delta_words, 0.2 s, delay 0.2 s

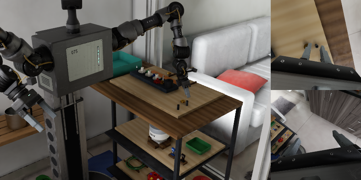R -311 576 935, 68 71 -18, -11 -15 -98, 110. L 323 850 1697, 30 95 4, 14 0 -99, 30. Base. Camera 943, 0 44 90, 100 0 0

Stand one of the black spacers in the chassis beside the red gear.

R away 1 tipaway 0 L down 16 near 5 cw 1 B500500500
